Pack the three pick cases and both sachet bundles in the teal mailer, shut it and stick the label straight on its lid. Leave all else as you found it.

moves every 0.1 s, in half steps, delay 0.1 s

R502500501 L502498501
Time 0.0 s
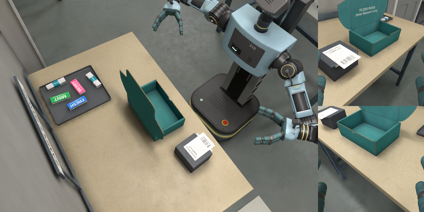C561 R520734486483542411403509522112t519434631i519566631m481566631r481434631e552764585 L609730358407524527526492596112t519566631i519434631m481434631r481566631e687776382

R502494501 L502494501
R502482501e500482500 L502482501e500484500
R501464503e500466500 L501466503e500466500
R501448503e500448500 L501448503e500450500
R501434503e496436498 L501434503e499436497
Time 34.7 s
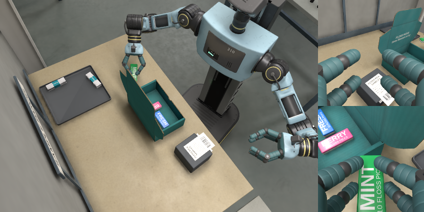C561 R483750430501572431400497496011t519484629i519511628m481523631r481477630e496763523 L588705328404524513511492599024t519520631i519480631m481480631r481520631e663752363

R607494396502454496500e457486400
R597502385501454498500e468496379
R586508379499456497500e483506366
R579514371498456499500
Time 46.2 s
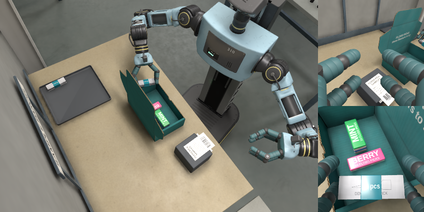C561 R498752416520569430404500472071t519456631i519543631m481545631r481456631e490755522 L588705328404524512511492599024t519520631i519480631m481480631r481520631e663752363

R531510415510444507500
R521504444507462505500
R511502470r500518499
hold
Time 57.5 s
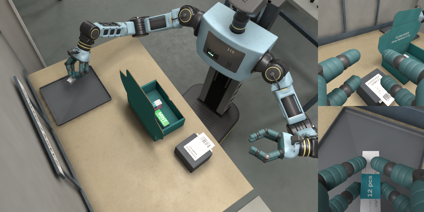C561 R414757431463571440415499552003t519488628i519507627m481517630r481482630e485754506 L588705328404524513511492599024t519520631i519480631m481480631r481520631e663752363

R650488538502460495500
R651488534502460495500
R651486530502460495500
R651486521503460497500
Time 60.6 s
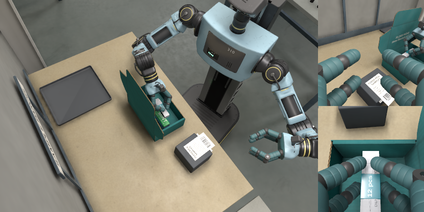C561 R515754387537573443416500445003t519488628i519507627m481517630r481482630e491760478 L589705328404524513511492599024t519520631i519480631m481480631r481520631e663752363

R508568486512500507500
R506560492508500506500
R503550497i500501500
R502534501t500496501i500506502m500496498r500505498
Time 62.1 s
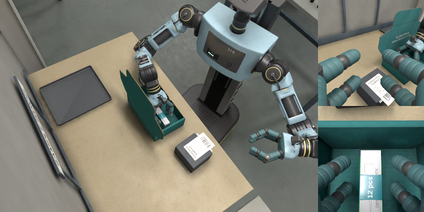C561 R516769384533580449416500445045t519469631i519531631m481531631r481469631e493764478 L589705328404524513511492599024t519520631i519480631m481480631r481520631e663752363

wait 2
R498468505498500499500
R496434509496500498500t500506500i500494500m500494500r500506500
R492398518489502495500t500502500i500498500m500498500r500502500
R488376532484504493500t500505499i500493499m500492499r500508499
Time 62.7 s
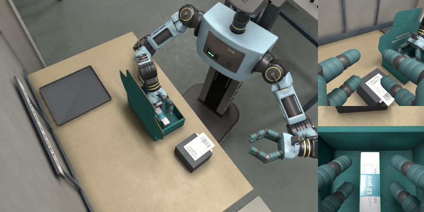C561 R516764385533579448416500445040t519472631i519529631m481529631r481471631e492762478 L588705328404524513511492599024t519520631i519480631m481480631r481520631e663752363

R490364548482510501500t500506500i500495500m500495500r500505500
R491364564486516511500t500505500r500505500
R490372583491522520500t500505500i500496500m500496500r500504500
R480380594493522525500t500501500i500499500m500499500r500501500e452420540
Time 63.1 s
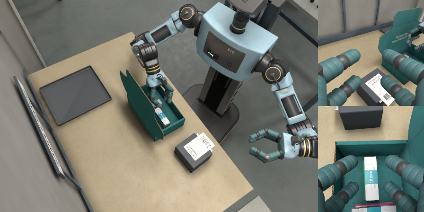C561 R514743392529575440413494451030t519478631i519524631m481523631r481477631e489757478 L588705328404524513511492599024t519520631i519480631m481480631r481520631e663752363

R463390599496522524500t500504499i500495499m500495499r500505499e447404566
R444394598497520521500t500501500i500498500m500498500r500502500e448394582
R424398589498518514500t500503499i500496499m500496499r500504499e462402582
R411400577497518507500t500499501i500501501m500501501r500499501e475420572
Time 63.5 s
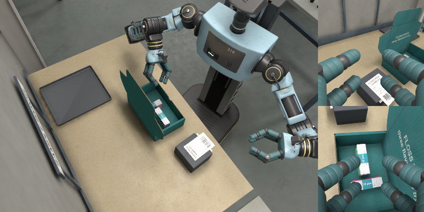C561 R508725406512575435410481461024t519480631i519520630m481520630r481480630e481743486 L589705328404524513511492599024t519520631i519480631m481480631r481520631e663752363

R397404564497516501500i500500501m500500501r500500501e485426570
R387408553498516495500r500499501e491436555
R376416539497514488500e495450531
R369426525495512482500e497456512
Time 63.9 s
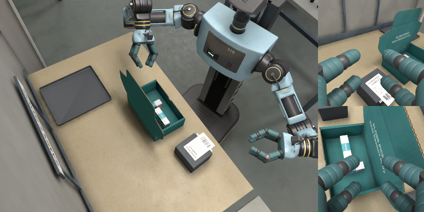C561 R491710416506575434407480470025t519479632i519520631m481520631r481480631e478731497 L588705328404524513511492599024t519520631i519480631m481480631r481520631e663752363

R362448505494510473500e497466501
R361474482493508466500e498476484
R375508451489506471500
R393534424485502480500
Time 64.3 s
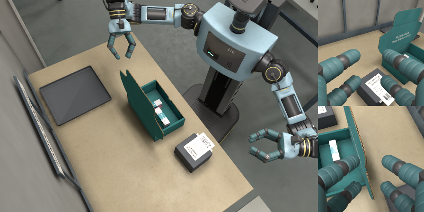C561 R470702416514571431404494474024t519479632i519520631m481520631r481480631e477725498 L588705328404524513511492599024t519520631i519480631m481480631r481520631e663752363

R412536413484502493500
R427524418484502502500
R452510441
hold
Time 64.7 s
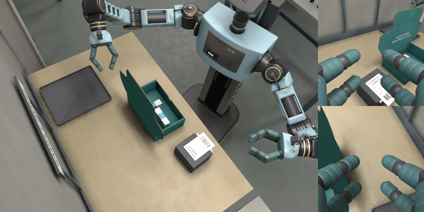C561 R456706403518565426403498475024t519479632i519520631m481520631r481480631e478725490 L588705328404524513511492599024t519520631i519480631m481480631r481520631e663752363

hold
hold
hold
hold
hold
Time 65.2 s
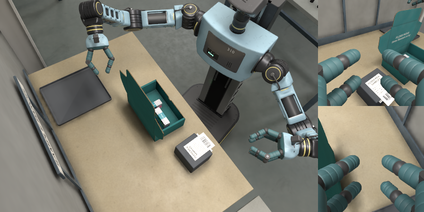C561 R454707400517564425403496475024t519479632i519520631m481520631r481480631e478724487 L588705328404524513511492599024t519520631i519480631m481480631r481520631e663752363

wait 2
L497494507503502503500
L486486516510508507500
L475476526520514513500e492496494
L467464536531522518500e491494491
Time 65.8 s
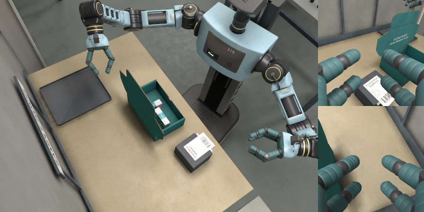C561 R454707400516564425403496476024t519479632i519520631m481520631r481480631e478724487 L587704329404522515513489599024t519520631i519480631m481480631r481520631e662752363

L458450545544528524500e489492491
L456436550557534530500e483492488
L453424551571540532500e480490487
L455412548587546532500e476488485
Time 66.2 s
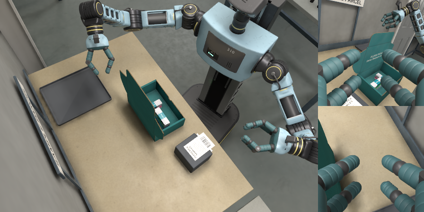C561 R454707400516564425403496476024t519479632i519520631m481520631r481480631e478724487 L582698335405507530527473592024t519520631i519480631m481480631r481520631e661751362

L458402536601550529500e472486483
L460396515618554526500e468488484
L461396489632560519500e466486483
L456404456646564512500e466482483
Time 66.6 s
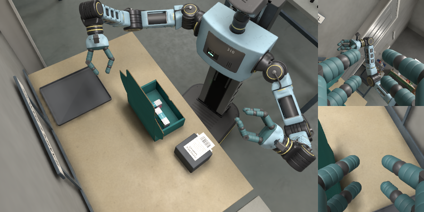C561 R454707400516564425403496476024t519479632i519520631m481520631r481480631e478724487 L574680342419467549557436551024t519520631i519480631m481480631r481520631e657748359

L445422421658566504500e467476481
L429450383668568496500e468476484
L413484356678570489500e465478485
L393520341691572484500e461480485
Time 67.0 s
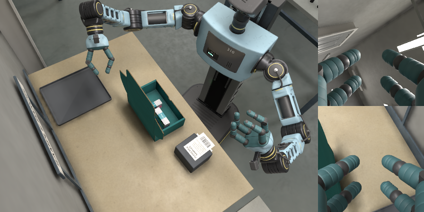C561 R454707400516564425403496476024t519479632i519520631m481520631r481480631e478724487 L566667329436429530562429467024t519520631i519480631m481480631r481520631e652745356

L371554347703580480500e451488487
L344580383711590477500e436502491
L325594447709598472500e422508494
L322590522694602466500e414510497
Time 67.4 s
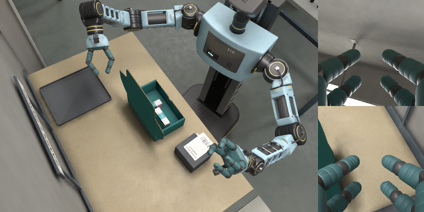C561 R454707400516564425403496476024t519479632i519520631m481520631r481480631e478724487 L549672306433427485532490406024t519520631i519480631m481480631r481520631e645742354

L338574590673602460500
L366564635654600454500e422502503
L404568639645590448500e429492502
L444586607647574440500e443484501
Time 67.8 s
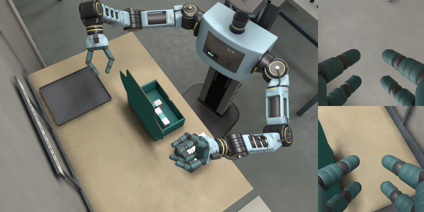C561 R454707400516564425403496476024t519479632i519520631m481520631r481480631e478724487 L520687315407472476490582443024t519520631i519480631m481480631r481520631e632744354

L481610557652552429500e457474498
L514624517654532424500e469470497
L541622496648512421500e478466495
L559610491637500423500e485468495
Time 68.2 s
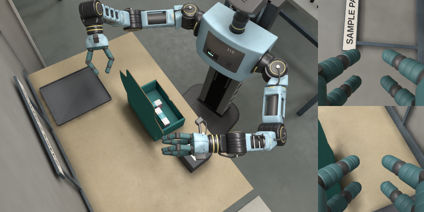C561 R454707400516563424403496476024t519479632i519520631m481520631r481480631e478724487 L516705324402518501518596522024t519520631i519480631m481480631r481520631e625741354

L566590494622492427500
L567574501606490433500
L566556505589488441500
L560542509573490449500
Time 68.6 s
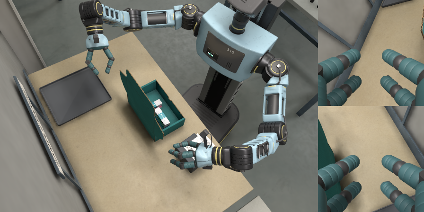C561 R454707400516563424403496476024t519479632i519520631m481520631r481480631e478724487 L526721324414547521545550574024t519520631i519480631m481480631r481520631e624736353

L551530509555490459500
L538520508540494469500
L524512506524496480500
L514504504
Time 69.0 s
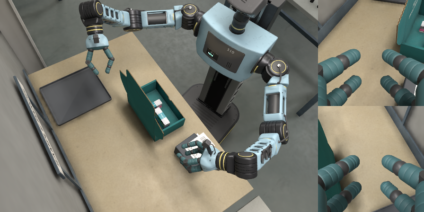C561 R454707400516563424403496476024t519479632i519520631m481520631r481480631e478724487 L533726325423556532548517586024t519520631i519480631m481480631r481520631e624734352

hold
hold
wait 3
R501496503 L502498501
R501488503e500486500 L502490501e492494503
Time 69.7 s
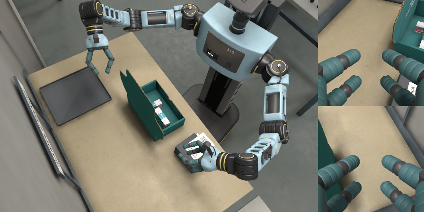C561 R454707400516563425403496476024t519479632i519520631m481520631r481480631e478724487 L534726325426557534548510587024t519520631i519480631m481480631r481520631e623733352

R502474501e500472500 L502476501e493478501
R502458501e502458496 L501458503e493462501
R504446502e501450494 L501446503e493452501
R504444502e501448492 L503444503e493448501
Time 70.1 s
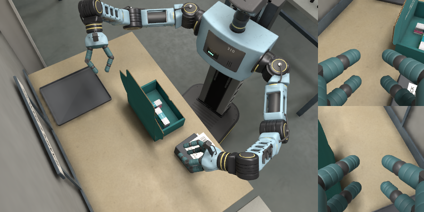C561 R454704400516563425403496476024t519479632i519520631m481520631r481480631e478721487 L534723325426557534548510587024t519520631i519480631m481480631r481520631e623730353

R504442502e501444494 L502442501e495444502
R502440501e500442496 L502440501e495442502
R501442503e502440496 L502440501e497442503
R501442503e501442498 L503442503e497442501
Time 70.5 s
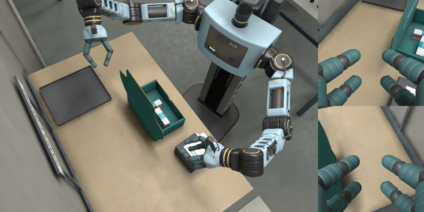C561 R454695400517563425403496476024t519479632i519520631m481520631r481480631e478712486 L534714325426557534548510587024t519520631i519480631m481480631r481520631e622722353

R501442503e501442498 L503442503e497442501
R504440502e501440498 L502440501e497438501
R504440502e502440496 L502440501e497438501
R504440502e502440496 L502440501e497438501
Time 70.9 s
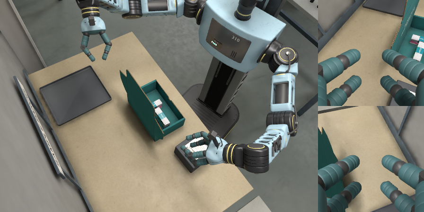C561 R454685400517563425403496476024t519479632i519520631m481520631r481480631e478703487 L534705325426557534548511587024t519520631i519480631m481480631r481520631e622713353

R502448501e500444500 L504446502e499446502
R502460501e499456502 L503460503e500456500
hold
hold
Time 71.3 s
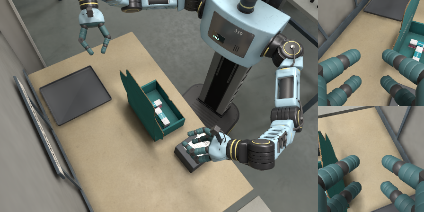C561 R454677400516564425403496476024t519479632i519520631m481520631r481480631e478695487 L534697325426557534548511587024t519520631i519480631m481480631r481520631e623704353

hold
hold
hold
hold
B496504493
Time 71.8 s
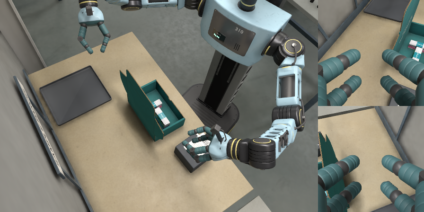C561 R454676400516563425403496476024t519479632i519520631m481520631r481480631e478693487 L534696325426558534548510587024t519520631i519480631m481480631r481520631e623703353

B489512478
B480523460
R513492506 B474532446
B471535440
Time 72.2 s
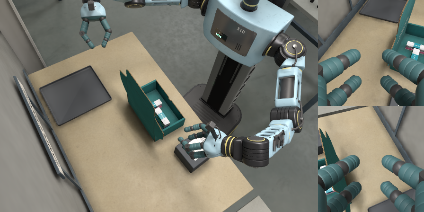C561 R455677409512563424402497481024t519479632i519520631m481520631r481480631e485693495 L531696330428558539553510584024t519520631i519480631m481480631r481520631e622703351

B472534442
B476528452
B484518468
L494502499
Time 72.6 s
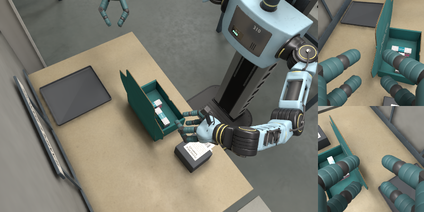C561 R467675434499563423400496498024t519479632i519520631m481520631r481480631e509693513 L529695342435557550566511574024t519520631i519480631m481480631r481520631e620703349

hold
hold
hold
hold
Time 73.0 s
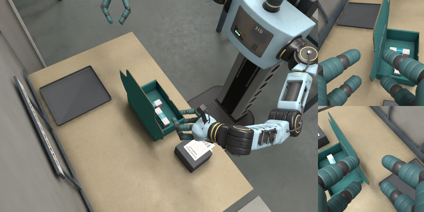C561 R467677436498564423400496500024t519479632i519520631m481520631r481480631e512693515 L526696344437558552568510572024t519520631i519480631m481480631r481520631e619702349

hold
hold
hold
hold
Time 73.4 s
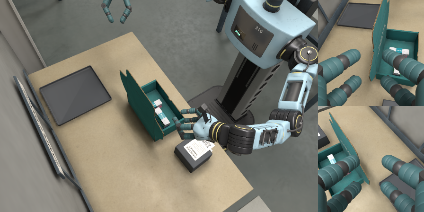C561 R468676437497563423400496500024t519479632i519520631m481520631r481480631e512693515 L527695344436557551568511573024t519520631i519480631m481480631r481520631e620703349

hold
hold
hold
hold
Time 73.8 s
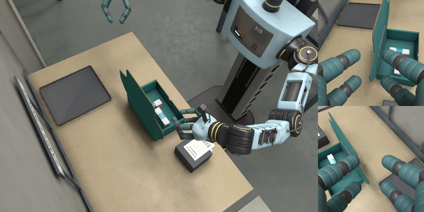C561 R468676436497563423400496500024t519479632i519520631m481520631r481480631e512693515 L527695344436557551568510572024t519520631i519480631m481480631r481520631e620703349

R503504497500498500500 L498502504
R505526483497490501500 L487512514500502500500
R510554463495480502500 L471524526499504502500
R514586443491470505500 L451540542499506502500
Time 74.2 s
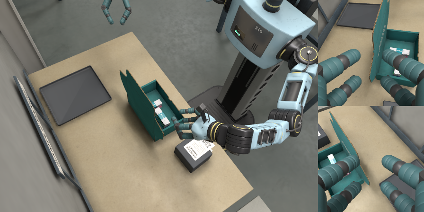C561 R468678435499563422400496498024t519479632i519520631m481520631r481480631e512694515 L526696345437557552568511572024t519520631i519480631m481480631r481520631e619703349

R517608427490462507500 L434552552501508503500
R519620419489458506500 L424560558501508503500
R520624415489458506500 L425560561501508503500t500494500i500505500m500505500r500495500
R523616418489462506500 L437556559499506502500
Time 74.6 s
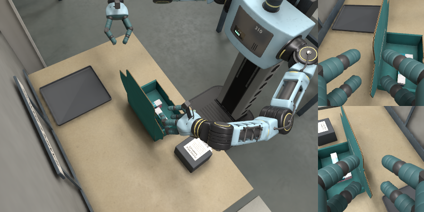C561 R470694424513559421403492478024t519479632i519520631m481520631r481480631e513702510 L515704352438557555571511569024t519520631i519480631m481480631r481520631e613705352

R525604424491468505500t500506500i500495500m500494500r500506500 L452548555499504502500t500494500i500505500m500505500r500495500
R530582432494478504500 L466540548t500494500i500505500m500505500r500495500
R533562440t500507500i500495500m500494500r500506500 L474534543t500494500i500505500m500505500r500495500
R533548449t500507500i500495500m500494500r500506500 L479530539t500494500i500505500m500505500r500495500
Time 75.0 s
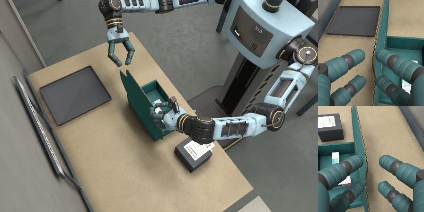C561 R474710412526556421408489462016t519484632i519516631m481515631r481484631e514709502 L507712361439556556573512567009t519512631i519486631m481486631r481514631e608708357

R532538457t500506500i500495500m500494500r500506500 L482526536t500494500i500505500m500505500r500495500
R524524471t500507500i500495500m500494500r500506500 L489518526t500495500i500505500m500505500r500495500
R515512485498500504500t500506500i500495500m500494500r500506500 L495510515499500502500t500499500i500503500m500505500r500495500
R512504499493496512500i500495500m500494500r500506500 L504504511493504512500t500498499i500502499m500502499r500499499
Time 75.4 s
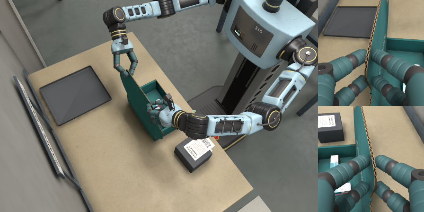C561 R478716405526556421409488461003t519492632i519511631m481509632r481491631e515713499 L504716365439556556573512567000t519506632i519490632m481490632r481508631e606711359

R513502506488492523500t500501499i500497500m500499499 L510504511486508522500t500495497i500508496m500507496r500495497
R517504510481488533500t500505497i500494497m500493496r500505497e505526537 L516504514477510532500t500492496i500513494m500512494r500491495
R519506511478488540500t500508496i500489494m500488494r500510494 L519504513473512536500t500491496i500515493m500514494r500489495
R521508512476486544500t500510496i500485493m500485493r500514493 L520506513470514539500i500515493m500513494e542538488
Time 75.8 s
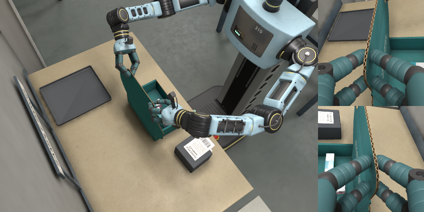C561 R480717406523553419412474459000t519495631i519510632m481508631r481492632e516716502 L505717367435553554573525563000t519505630i519490631m481492631r481507630e609714358

R519508513476486544500t500508496i500485493r500514493 L519508513469514541500t500493497m500512495r500489495e542536490
R519510513478486545500t500507497i500486494m500487494 L519510513467516540500m500511495
R517512510479486548500 L519514513467514540500
R517516510479486548500 L517516512465514539500
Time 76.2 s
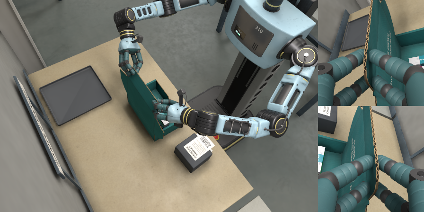C561 R483717407517548414423453458000t519496630i519510631m481507631r481492631e518721509 L508717368429548551570547553000t519504630i519490631m481493630r481508630e616720356

R516518509481488548500 L515518511463512538500
R514520508481488548500 L513520510462512536500
R514520508483490549500 L513520510462512536500
R512522507484490550500 L511522509462510536500
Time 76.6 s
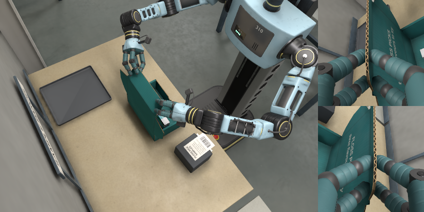C561 R485719409511541409443428461000t519496631i519510631m481507631r481492631e521726515 L510719370422541547559572536000t519504630i519490631m481493630r481508630e622726356

R511522505484492550500 L509522509460508535500
R509524504484492550500 L509524509460508535500
R509524504484494550500 L508524508459506534500
R507524503486496551500 L506524507459506534500
